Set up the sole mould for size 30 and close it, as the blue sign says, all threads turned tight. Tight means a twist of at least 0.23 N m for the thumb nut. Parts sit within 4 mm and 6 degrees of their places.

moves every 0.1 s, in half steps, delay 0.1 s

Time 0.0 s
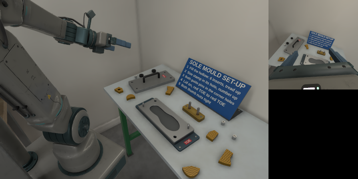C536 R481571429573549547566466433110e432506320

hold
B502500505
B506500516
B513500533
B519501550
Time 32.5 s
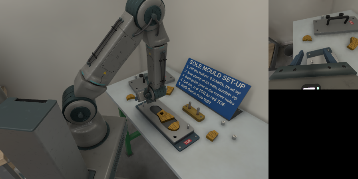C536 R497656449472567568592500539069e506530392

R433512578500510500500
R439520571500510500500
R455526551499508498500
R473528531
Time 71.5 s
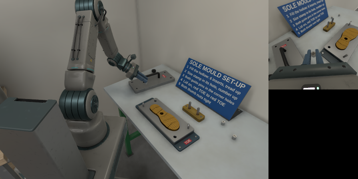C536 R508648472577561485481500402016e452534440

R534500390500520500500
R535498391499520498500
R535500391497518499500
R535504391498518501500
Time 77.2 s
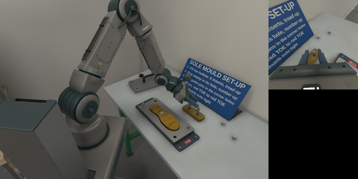C536 R569653421575564483478500402032e488536426

R519538495
R514532497
R508526497
R504514499
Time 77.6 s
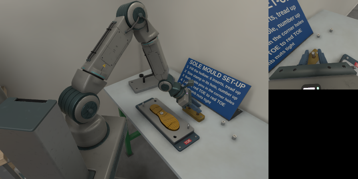C536 R573662420575564483478500402032e495542427

hold
R498500501
R498500501500500500469
hold
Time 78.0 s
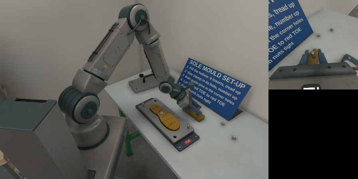C536 R574663420575564483478500402032e496544428

hold
hold
hold
hold
R500474500
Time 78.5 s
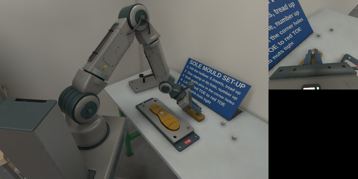C536 R574663420575564483478500402011e496544428

R499446498500502500500
R491420486500510500500
R481412471500520500500
R463432450500530500500
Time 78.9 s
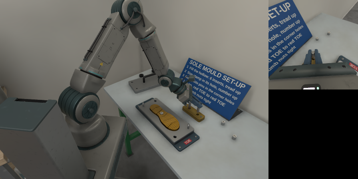C536 R573654419574564481476500403011e490537426

R446462434500536500500
R431486423500536500500
R420498416500534500500
R413508414498530501500
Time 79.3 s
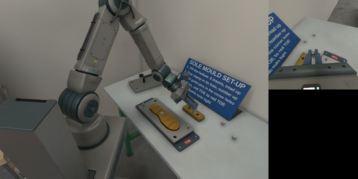C536 R563644406568565465454500411011e480528423

R413514419498526501500
R418524426498522501500
R427532433500520500500
R448536451500514500500
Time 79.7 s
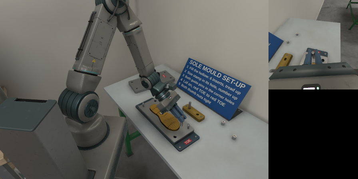C536 R543648387559565452437500422011e478526422

R468536471500508500500
R485530488500504500500
R494520496
hold
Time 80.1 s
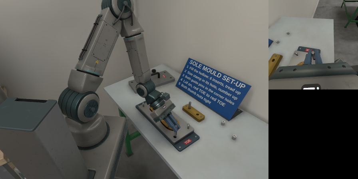C536 R537655382557565449433501426011e482531426

R500502500
hold
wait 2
R500502500
R498506501
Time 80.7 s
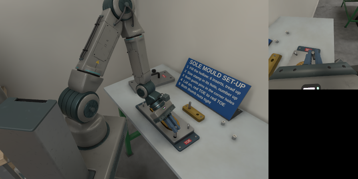C536 R537655382557565449433501426011e483533427

R498510501
R498512501
R500512500
R500510500
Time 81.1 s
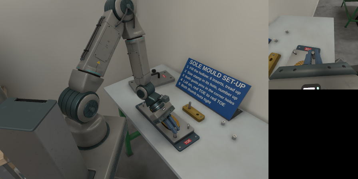C536 R537658382557565449433501426011e484534428

R500510500
R500514500
R500518500
R500518500
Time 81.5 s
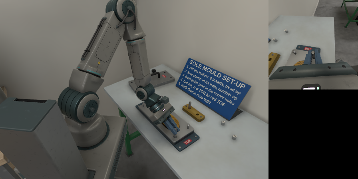C536 R537659382557564449433501426011e485536429

R500518500
R500518500
R500518500
R500518500
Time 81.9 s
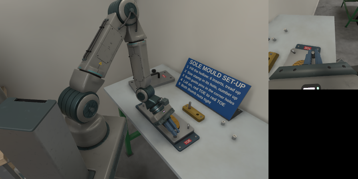C536 R537661382557564449433501426011e486538430

R500518500
R500520500
R500518500
hold
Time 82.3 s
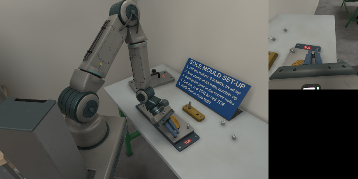C536 R536663382558564449433501426011e488540431

hold
hold
R500508500
R500500500
R500498500
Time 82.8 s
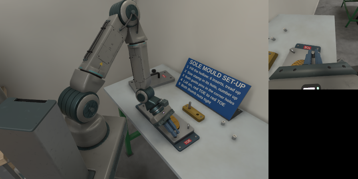C536 R537663382557564449433501426011e487540431

hold
hold
R500500500
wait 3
R500500500500500500516
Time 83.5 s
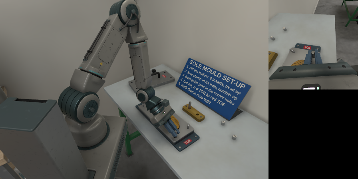C536 R537663382557565449433501426011e488540430

hold
hold
hold
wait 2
R500472500
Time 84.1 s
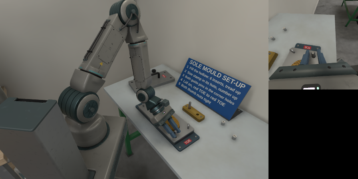C536 R537663382557565449433501426027e487540430

R504448505498500501506
R522442530500494500500
R545454560500488500500
R562470584500484500500
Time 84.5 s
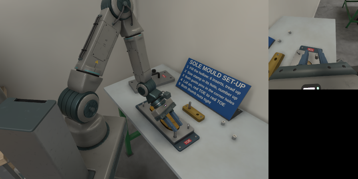C536 R540653386558565451435500424033e482532427

R566484593500482500500
R563492598500480500500
R562496599500478500500
R555498604500472500500
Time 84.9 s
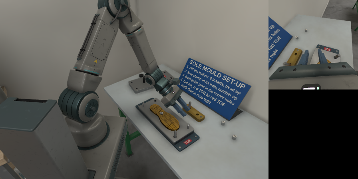C536 R553649406564565458445500416033e479531427

R547500606500468500500
R531502597500466500500
R514506580502468499500
R503508554502474499500
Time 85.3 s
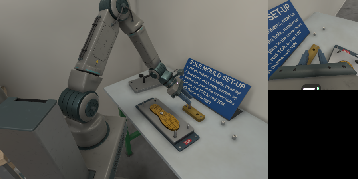C536 R561650427571565473465499406033e479534431

R497508533500482500500
R496510518500488500500
R497512510
R499508503500496500500
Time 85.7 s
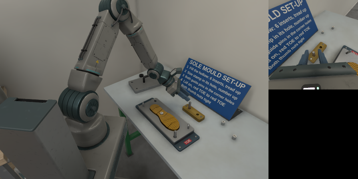C536 R561652434574565482477500403033e478535432

hold
hold
hold
hold
R508516497
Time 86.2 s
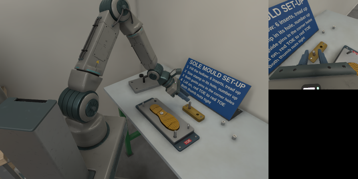C536 R561652434574565483478499402033e478536433

R515532495
R521540494
R521538494
R514532497
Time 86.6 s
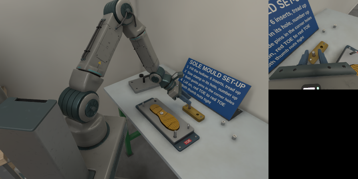C536 R564658433574565483478499402033e482540435

R508526499
R504516501
hold
hold
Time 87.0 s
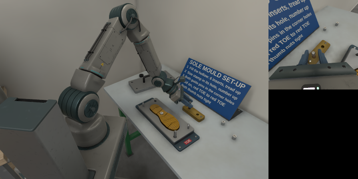C536 R566663433574565483478500402033e486545436

R497500499502502499468
hold
R500500500500500500500
hold
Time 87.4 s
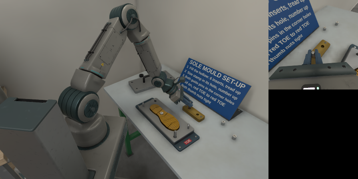C536 R566664433574565483478501403011e486545436

hold
hold
R500476500
R494452502
R464444513
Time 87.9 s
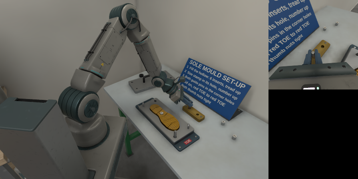C536 R566662433574565483478500402011e485544436

R429454526
R407472536
R399486539
R397496540
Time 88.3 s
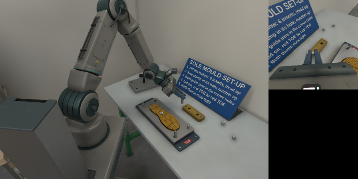C536 R553653437574565484478500402011e474534434

R397500538
R400504536
R412508534
R433510527
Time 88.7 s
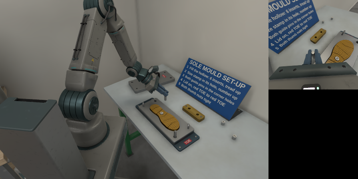C536 R534652445574565483478500402011e462532436

R455510516
R474510510
R487510505
hold
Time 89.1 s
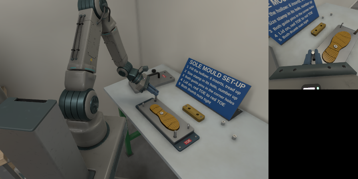C536 R520654450574565483478500403011e456533438

hold
R500500500
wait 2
R500502500
R500506500
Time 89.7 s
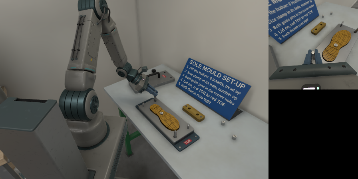C536 R520655450574565483478500403011e456533439

R500510500
R500512500
R500512500
R500510500
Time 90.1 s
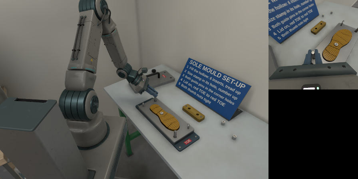C536 R520657450574565483478500403011e456535440

R500510500
R500514500
R500518500
R502518499
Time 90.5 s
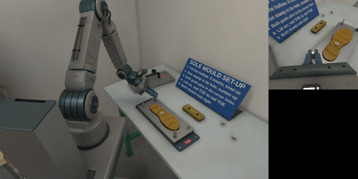C536 R520659450574565483478501403011e456536442

R502518499
R502518499
R500518500
R500518500
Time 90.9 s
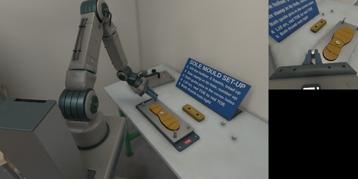C536 R520661450574565483478501403011e457538443

R500518500
R502518499
R502518499
hold
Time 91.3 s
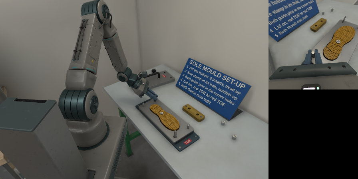C536 R520663450575564483478501403011e457540444

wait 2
R502508499
R502500499
R502498499
hold
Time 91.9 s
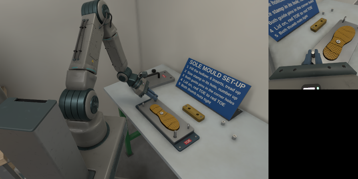C536 R520663450574565483478500403011e457540444

hold
R500498500499500498516
hold
R500498500
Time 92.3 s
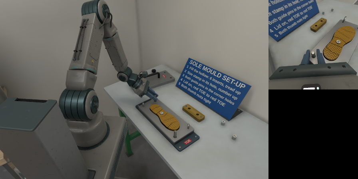C536 R520662450574565483478500402027e457539444

hold
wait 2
R500476500
R499452504500500500515
R498440530500492500500
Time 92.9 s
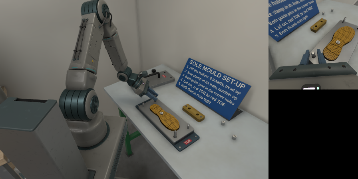C536 R520661450574565483478500402027e456538443

R497444563500482500500
R496460593499472498500
R494478606499468498500
R493492615499466498500
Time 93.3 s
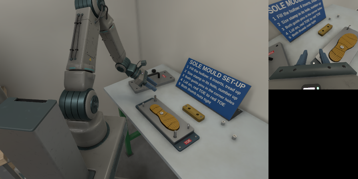C536 R519649462576564492489500401042e454531437

R493498615501466497500
R492500613501464497500
R492500613501464497500
R492504607501466497500
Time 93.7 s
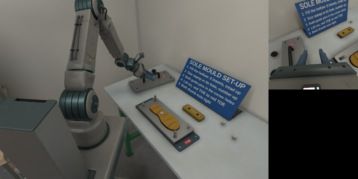C536 R518648486577563511514500401042e452534440

R493506596501470497500
R493508573500478500500
R495508551500484500500
R498510529502490499500
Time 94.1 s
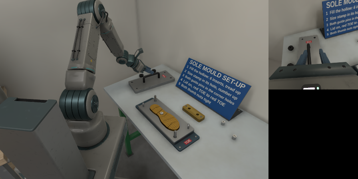C536 R516649506574562526534499406042e452539445

R499510515
R500506506
hold
hold
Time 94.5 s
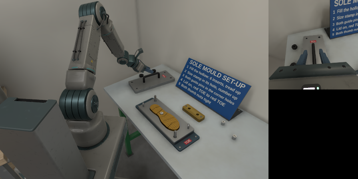C536 R515651510573562530538500408042e452542446

hold
hold
R504516501
R507532502
R510540503
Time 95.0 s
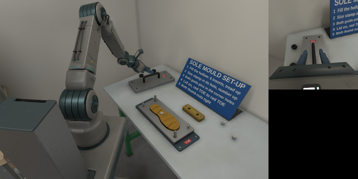C536 R516653510573562530538500408042e453543447

R510538505500498500500
R508532504
R503524501
R500514500
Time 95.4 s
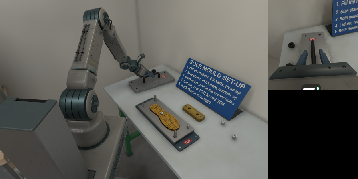C536 R518660511573562530539500408042e454549451

hold
hold
R500498500500500500460
hold
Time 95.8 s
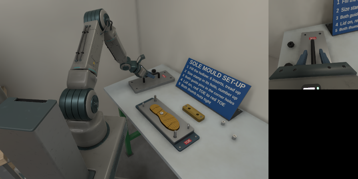C536 R518662511573562531539500408039e454550451

R500500500
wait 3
R499476498
R501450496500502500500
R505418485502508499500e501442461
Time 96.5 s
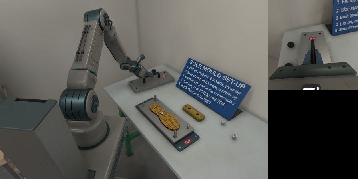C536 R518661511572562530539499408014e454549451

R505402466502514499500
R507412444501522497500
R510428428503530497500
R513450414501536497500
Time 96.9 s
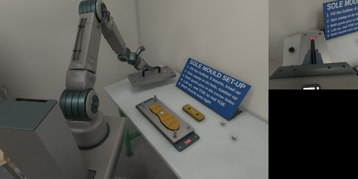C536 R519645504574563522530499404014e454537442

R513466408501538497500
R514480403501540497500
R510488405501540497500
R510490405501538497500
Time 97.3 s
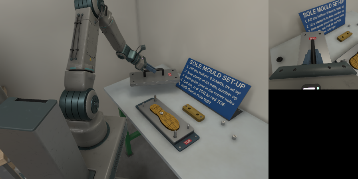C536 R521639485578563501502499400014e454531436

R510492405501538497500
R510492405501540497500
R510492405499540498500
R509492403499538498500
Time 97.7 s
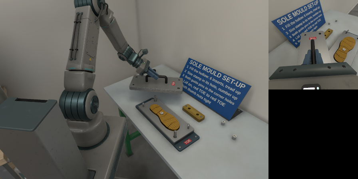C536 R523639466575563479474500404014e455528434

R507492404499538498500
R506494404499540498500
R505494409499540498500
R505494409499538498500
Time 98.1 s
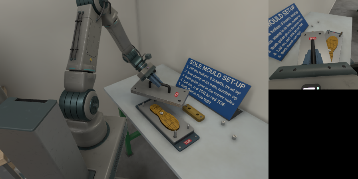C536 R525639445566563459447500415014e459527431

R505494409499538498500
R504498411499536498500
R503500420499534498500
R501502438499526498500
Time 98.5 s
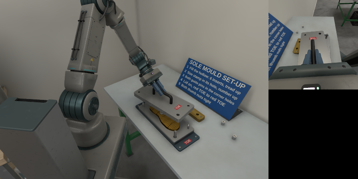C536 R527639426552563442425500434014e464526428

R499502458499518498500
R500504477499510498500
R500504487
R500500494498502501500
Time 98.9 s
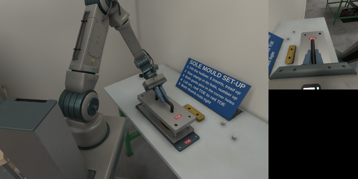C536 R527640416543563435416500445014e468527428

hold
hold
hold
R499494503499500498500
